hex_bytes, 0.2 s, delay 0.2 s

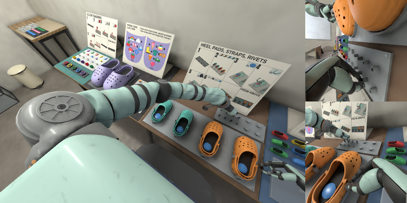R 436 547 16, -79 60 17, 40 29 87, 2, tips 13 30 105, 13 50 105, 6 37 56. L 417 573 301, 46 79 40, -66 1 75, 1, tips 13 -29 105, 13 -50 105, 6 -37 61. Base. Camera 594, -4 83 56, 100 5 0

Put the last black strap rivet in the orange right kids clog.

800800800800800800FFF8008008008008008008008008007808167178018E56D1FFF8008008008008008008008007F4800800800
